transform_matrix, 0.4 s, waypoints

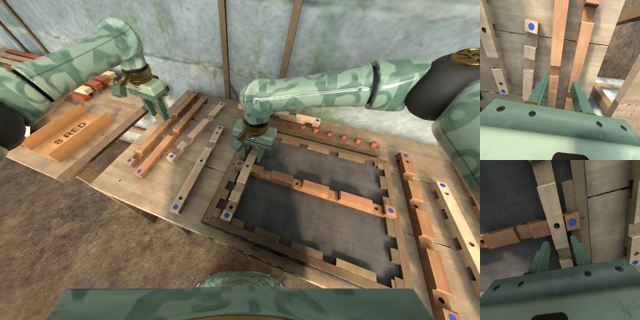R 498 -38 41, 1 1 -100, 36 93 2, 40. L 629 276 103, 0 -1 -100, 45 89 0, 44. Base. Head 0 54. Camera 182 0 453, 59 0 -81, 0 -100 0
right matrix: -0.933 0.359 0.005 0.498 0.359 0.933 0.015 -0.038 0.000 0.016 -1.000 0.041; gripper: 0.040
left matrix: -0.893 0.450 0.004 0.629 0.450 0.893 -0.005 0.276 -0.006 -0.003 -1.000 0.103; gripper: 0.044
base: 0.000 0.000 0.000
head: 0.000 0.943

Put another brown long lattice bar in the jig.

right matrix: -0.934 0.358 0.005 0.480 0.358 0.934 0.015 -0.084 0.000 0.016 -1.000 0.080
left matrix: -0.893 0.450 0.004 0.629 0.450 0.893 -0.005 0.276 -0.006 -0.002 -1.000 0.103
base: 0.000 0.000 0.001
head: -0.003 0.945
